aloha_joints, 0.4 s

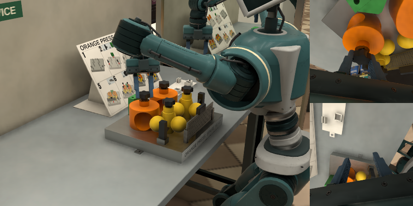R joints 145 37 -124 121 -50 75 127, 339 -141 209, -1 1 -100, -88 -47 1, 54. L joints 119 34 -114 106 -62 102 16, 370 194 154, -28 32 -90, -76 -65 0, 35. Torso joints 363. Base. Camera -269 1196 644, 47 -79 -40, -86 -52 1
[2.075, 0.588, -1.991, 1.855, -1.075, 1.775, 0.272, 0.32, 2.537, 0.646, -2.169, 2.116, -0.872, 1.301, 2.221, 0.49, 0.363, 0.000, 0.000, 0.000]

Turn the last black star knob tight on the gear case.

[2.073, 0.588, -1.992, 1.853, -1.078, 1.774, 0.270, 0.47, 2.537, 0.645, -2.169, 2.115, -0.872, 1.301, 2.221, 0.49, 0.363, 0.000, 0.000, 0.000]
